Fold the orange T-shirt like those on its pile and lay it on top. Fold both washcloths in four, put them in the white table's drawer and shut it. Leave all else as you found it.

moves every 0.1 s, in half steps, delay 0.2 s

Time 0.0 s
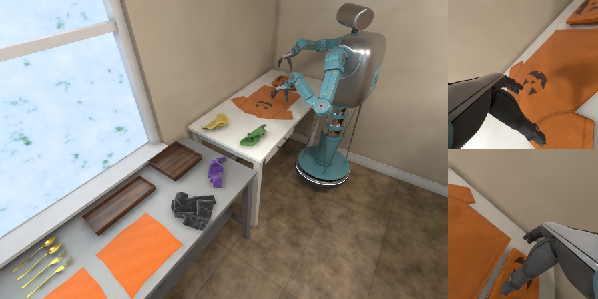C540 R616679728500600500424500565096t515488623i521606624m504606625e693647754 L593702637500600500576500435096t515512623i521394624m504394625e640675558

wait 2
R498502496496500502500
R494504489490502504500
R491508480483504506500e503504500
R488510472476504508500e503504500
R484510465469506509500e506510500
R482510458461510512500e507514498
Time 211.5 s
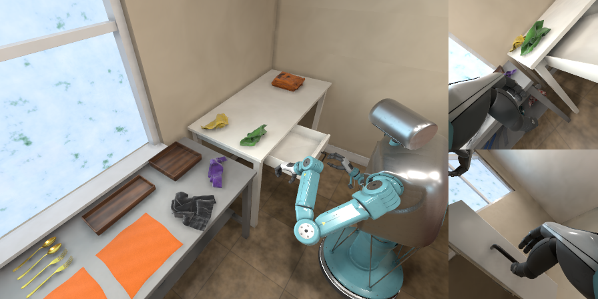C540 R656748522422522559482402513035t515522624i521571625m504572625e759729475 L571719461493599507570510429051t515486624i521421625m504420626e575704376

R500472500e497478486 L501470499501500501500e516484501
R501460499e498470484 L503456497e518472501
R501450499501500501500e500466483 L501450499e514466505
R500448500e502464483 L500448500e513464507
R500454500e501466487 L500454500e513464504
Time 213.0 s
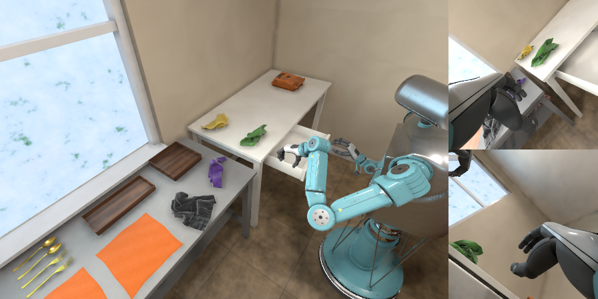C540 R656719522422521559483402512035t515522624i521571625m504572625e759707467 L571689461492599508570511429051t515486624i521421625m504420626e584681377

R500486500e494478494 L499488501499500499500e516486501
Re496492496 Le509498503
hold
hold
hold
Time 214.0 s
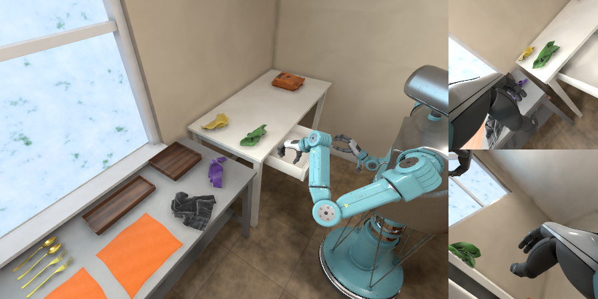C540 R655714522422523558481403514036t515521625i521572626m504572625e758700465 L571684461493599507570510429051t515486624i521421625m504420626e588676378

R485492513488498483500 L504506496
R482490513485498481500t500499500i500501500 L504508496499500499500
R479490516482498478500 L504510496
R476490516482498475500m500501500 L506510494499498499500
R476488516482496475500 L507512496499498499500
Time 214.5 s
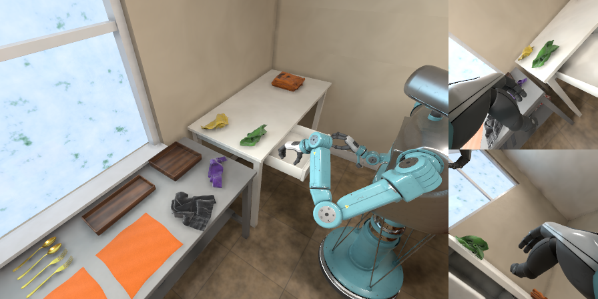C540 R652713525425538555469408522037t515521624i521573625m504573625e758700464 L572685460493600507570510429050t515486624i521421625m504421626e589677377

R481490515482496475500 L507512496
R489494509488498483500 L506508497499500499500
Re494504503
L500498500
R500502500e510500512
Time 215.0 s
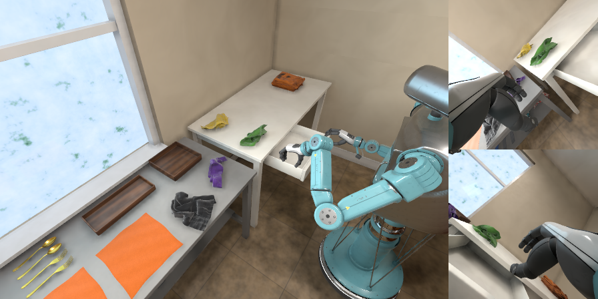C540 R647711528434560545450420534039t515520624i521574625m504574626e750702459 L574688459494600505571508430050t515485624i521421625m504421626e590678375

Re509500514
hold
Re507500513
Re510500515 L500500500
R499498501499500499500e512500522
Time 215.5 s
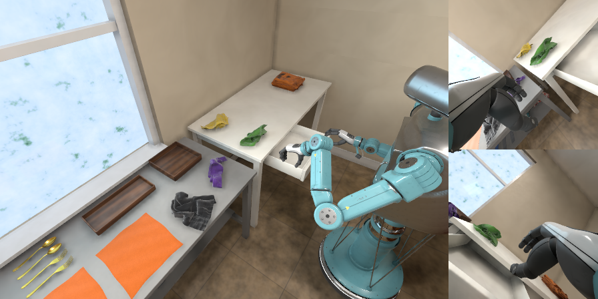C540 R647711528435561545450421535039t515520624i521574625m504574626e752702461 L574688459495600505571508430050t515485624i521421625m504421626e589678376

R492494506491500489500e514506555 L503506497t500499500i500501500m500501500
R485490510485498481500t500499500i500501500 L506512494499500499500
R485490510484498476500 L508516494499498499500
R486490509484498476500 L508516494499498499500
R489490506484498476500 L508516491497498497500
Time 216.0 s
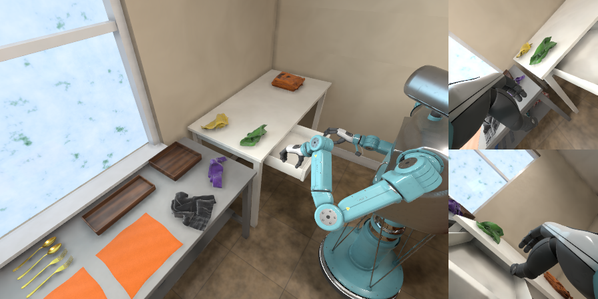C540 R645711529439568541444427538039t515520624i521574625m504574626e755703473 L574689458495600505571507430048t515485624i521421625m504422626e590678375

R492490503485498478500m500501500 L508516491
R492488503484498476500 L510516493499500499500
R492486503482498475500t500499500i500501500 L510516493499500499500m500501500
R492486503484496474500 L508514494497498497500i500501500
R490486502484496474500 L507514493
